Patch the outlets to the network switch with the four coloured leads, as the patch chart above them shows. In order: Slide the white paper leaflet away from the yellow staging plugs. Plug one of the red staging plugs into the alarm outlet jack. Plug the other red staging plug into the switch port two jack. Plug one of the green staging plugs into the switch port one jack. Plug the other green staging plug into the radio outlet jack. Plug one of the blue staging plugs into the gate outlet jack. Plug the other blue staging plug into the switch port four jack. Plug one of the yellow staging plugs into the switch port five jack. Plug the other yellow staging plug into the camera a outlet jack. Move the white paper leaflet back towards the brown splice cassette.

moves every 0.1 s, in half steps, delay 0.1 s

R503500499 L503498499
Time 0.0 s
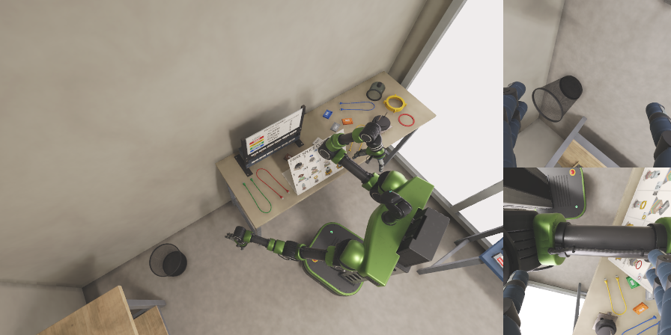C563 R645824416500600500420500560126t500425646i512574647m488574647e605846451 L453989346454588514569545443126t500575645i512426647m488426647e548926320

R503498499 L503496499
R503492499e498498499 L503492499e497490501
R503484499e500490500 L500484500e497482501
R503478499e500482500 L500476500e496474503
R503470499e500474500 L503468499e497466501
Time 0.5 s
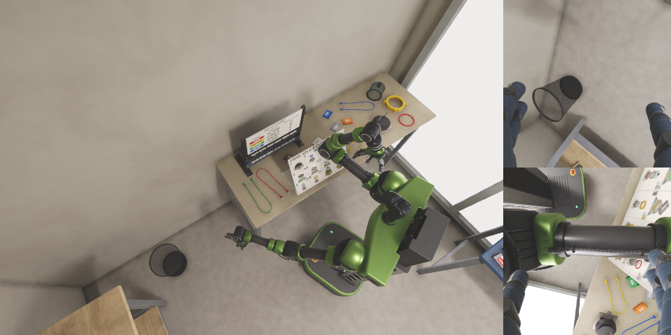C563 R645823416500600500420500560126t500425646i512574647m488574647e605845451 L453987346454588514569545443126t500575645i512426647m488426647e548925320

R503462499e500466500 L503460499e497458501
R503454499e500458500 L503454499e497450501
R503450499e500454500 L503448499e497448501
R503442499e500446500 L501440498e497446501
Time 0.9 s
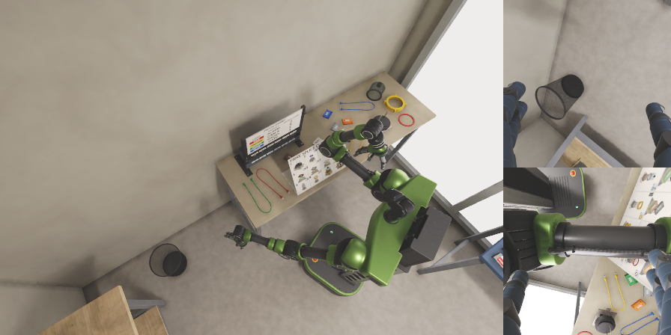C563 R645817416500600500420500560126t500425646i512574647m488574647e605838451 L453981346454588514569545443126t500575645i512426647m488426647e548919320

R503438499e501442498 L503436499e497446501
R503440499e500444500 L503438499e497446501
R503444499e500448500 L502442501e497446501
R503450499e500456500 L500448500e496446503
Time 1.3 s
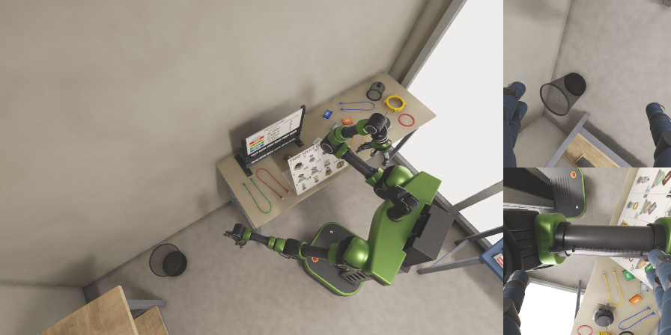C563 R645806416500600500420500560126t500425646i512574647m488574647e605828450 L453970346454588514569545443126t500575645i512426647m488426647e548910320

R503452499e500456500 L500450500e496448503
R503452499e500456500 L501450498e497450501
R503452499e500456500 L503450499e497450501
R503452499e500456500 L503452499e497448501
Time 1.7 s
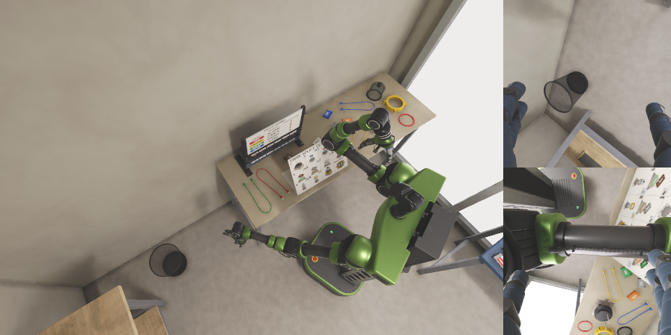C563 R645797416500600500420500560126t500425646i512574647m488574647e605819450 L453961346454588514569545443126t500575645i512426647m488426647e548901320

R503450499e500456500 L503450499e497446501
R503452499e498456499 L502450501e496446503
R503452499e500456500 L502448501e496448503
R503452499e500458500 L503450499e496448503
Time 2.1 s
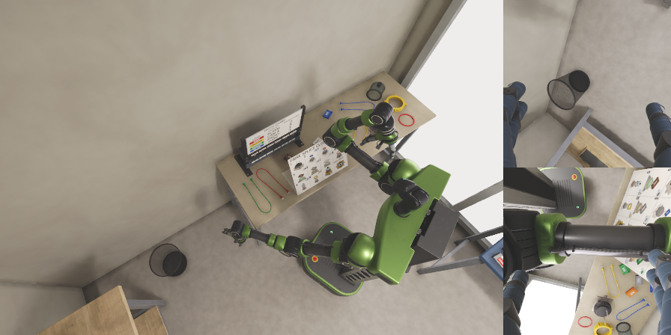C563 R645788416500600500420500560126t500425646i512574647m488574647e605810450 L453953346454588514569545443126t500575645i512426647m488426647e548892320

R504448500e500452500 L503446499e497448501
R505448498e500452500 L503448499e497446501
R504450497e498454499 L501448498e496446503
R503452499e498456499 L501450498e496446503
